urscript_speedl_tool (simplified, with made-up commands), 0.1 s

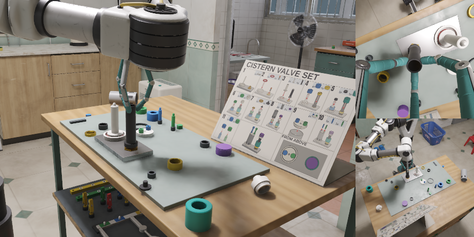R -122 284 962, -1 100 0, 27 0 96, 22, tips 0 -20 199, 17 9 199, -12 7 199. Base. Camera 1240, 1 31 95, 100 -3 0

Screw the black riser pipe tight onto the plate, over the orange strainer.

speedl(in_tool([-0.001, -0.005, -0.004, -0.01, 0.06, 1.34]), a=5)
rq_move(228)
set_thumb([0.000, 0.000, 0.000])
set_index([0.000, 0.000, 0.000])
set_middle([0.000, 0.000, 0.000])
set_base([0.000, 0.000, 0.00])
